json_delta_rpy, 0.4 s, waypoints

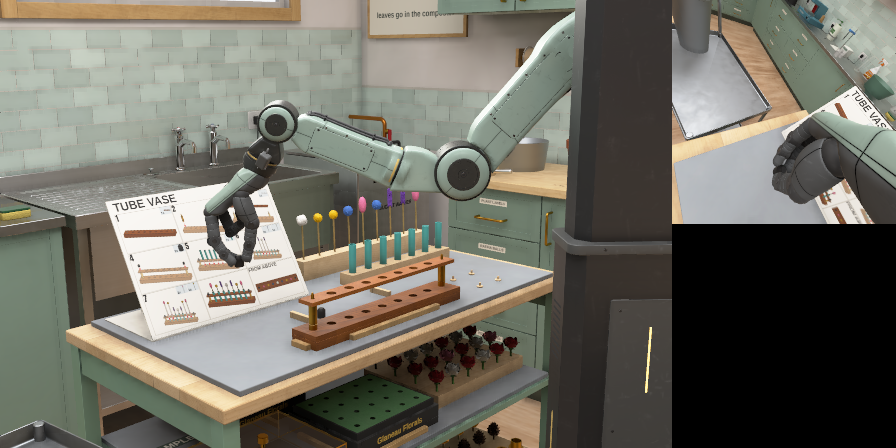R 105 668 203, -5 -18 -98, 22 96 -18, 8, tips 19 43 148, 31 69 150, 8 71 150, -13 51 67. Base. Camera -1382 484 592, 98 0 -22, 0 -100 -1

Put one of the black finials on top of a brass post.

{"arm": {"position": {"x": 24.6, "y": -111.5, "z": -12.4}, "rotation": {"roll": 0.7, "pitch": -0.3, "yaw": -2.3}, "grip": 0.00, "thumb": {"thumb_x": 1.0, "thumb_y": 13.5, "thumb_z": -4.4}, "index": {"index_x": -1.4, "index_y": -6.7, "index_z": -2.2}, "middle": {"middle_x": -0.7, "middle_y": -6.3, "middle_z": -2.9}, "ring": {"ring_x": 0.0, "ring_y": 0.0, "ring_z": -0.1}}, "base": {"forward": -0.1, "left": 0.0, "turn_left": 0.0}}
